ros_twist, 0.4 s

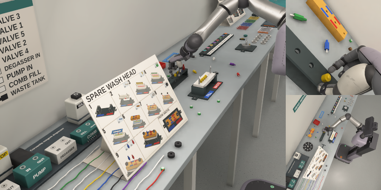R 579 25 54, 0 0 -100, 100 1 0, 13, tips 12 21 105, 12 58 105, 5 36 62, -9 34 55. Base. Camera -110 1369 711, 49 -74 -45, -85 -53 -5

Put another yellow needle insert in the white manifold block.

twist: {linear: {x: 0.000, y: 0.001, z: 0.001}, angular: {x: 0.00, y: 0.00, z: 0.00}}
gripper: {position: 0.006}
thumb: {thumb_x: 0.002, thumb_y: 0.010, thumb_z: -0.001}
index: {index_x: 0.002, index_y: -0.011, index_z: -0.001}
middle: {middle_x: 0.000, middle_y: 0.000, middle_z: 0.000}
ring: {ring_x: 0.000, ring_y: 0.000, ring_z: 0.000}
cmd_vel: {linear: {x: 0.000, y: 0.000}, angular: {z: 0.000}}
